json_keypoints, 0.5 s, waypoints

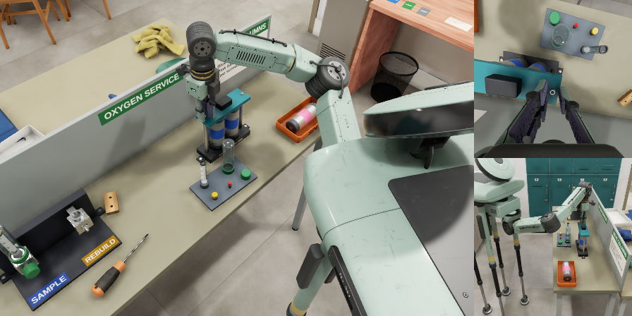R 616 300 193, 0 0 -100, -68 73 0, 19. Base. Camera -168 407 961, 61 -16 -78, -23 -97 3
{"arm": {"points": [615.8, 299.4, 313.0, 629.3, 285.7, 193.0, 602.8, 314.2, 193.1]}, "base": [0.0, 0.0, 0.000]}

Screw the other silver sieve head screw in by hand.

{"arm": {"points": [615.7, 299.0, 312.7, 627.7, 293.4, 192.7, 604.1, 306.4, 192.8]}}
